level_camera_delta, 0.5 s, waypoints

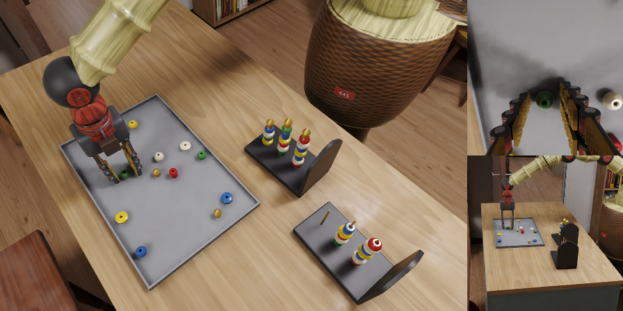R -258 638 383, 1 100 1, 80 -1 60, 38. Base. Camera 668, 0 83 55, 100 0 0

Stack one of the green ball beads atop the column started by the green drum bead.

R500501500500500500480 B500500500
